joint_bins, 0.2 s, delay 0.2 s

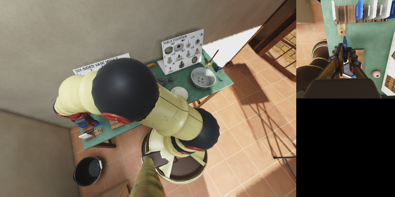R joints -62 9 30 96 1 43 -37, 280 477 183, 0 2 -100, 99 15 0, 10. Torso joints 255. Camera 33 182 903, 40 -11 -91, -26 -97 0

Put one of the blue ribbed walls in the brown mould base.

140 112 133 147 128 120 116 0 128
